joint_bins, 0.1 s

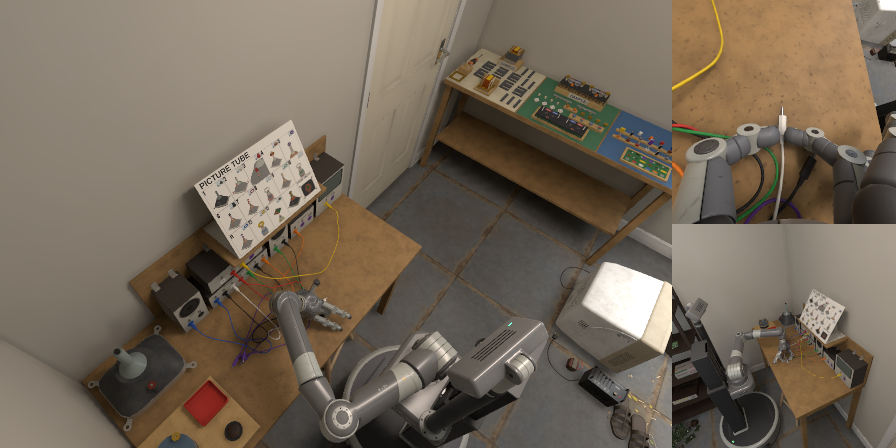R joints -78 85 -94 107 17 98 124, 504 50 9, -12 -60 -79, -99 5 12, 4, tips 0 -17 158, 30 126 155, 0 10 160, -30 121 160. Torso joints 532. Camera 117 593 1460, 33 -49 -81, -77 -63 7

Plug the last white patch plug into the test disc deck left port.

128 126 126 127 125 129 127 0 128 128 128 128 128 128 128 128 128 128 128 128 128
